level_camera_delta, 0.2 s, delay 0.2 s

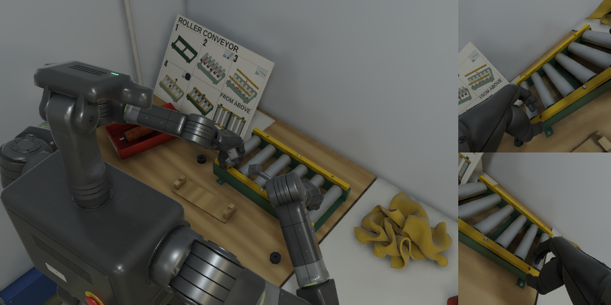R 191 943 676, 0 100 0, 67 0 74, 27, tips 15 25 124, 24 67 125, 7 67 125, -10 41 60, -22 40 54. L 14 941 839, 0 100 0, -68 0 -73, 27, tips 15 -25 124, 24 -68 126, 7 -67 125, -10 -41 61, -22 -40 54. Base. Camera 1026, 1 73 68, 100 -1 0

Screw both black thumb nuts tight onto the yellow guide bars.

R491477485500479500515t500493500i500508500m500508500r500500504l501498503 L487477512500509500515t500507500i500492500m499492500r500500503l501501505
